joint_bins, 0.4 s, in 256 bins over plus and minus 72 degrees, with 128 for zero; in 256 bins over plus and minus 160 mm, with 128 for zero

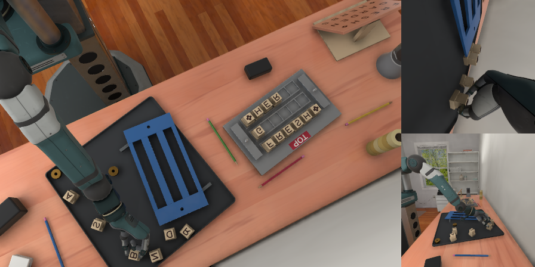R joints -96 72 74 -28 -64, 8 760 788, 48 64 -60, -78 62 4, 11, tips 15 28 125, 15 66 126, 7 43 74. Torso joints 637. Base. Camera -207 768 1849, -10 -22 -97, -90 44 0

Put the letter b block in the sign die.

128 127 124 140 137 28 128 127 128 128 129 127 128 128 128 128 128 128 128
